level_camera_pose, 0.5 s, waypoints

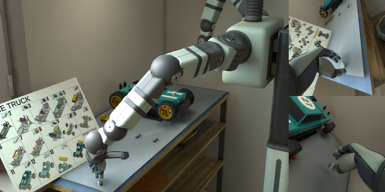R 181 622 1966, 0 100 0, -86 0 50, 23, tips 12 21 104, 20 57 105, 5 58 105, -9 34 55. L -155 736 1228, 0 100 0, 21 0 -98, 30, tips 13 -18 105, 20 -61 105, 5 -61 105, -8 -34 56. Base. Camera 772, 0 35 94, 100 1 0
R545656741500600500414500550023t500500500i500500500m500500500r500500500 L461684557500600500521500402030t500500500i500500500m500500500r500500500 B500500500

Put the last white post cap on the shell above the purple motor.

R545656742500600500414500550024m500501500 L461687557499600500521500402030m500499500
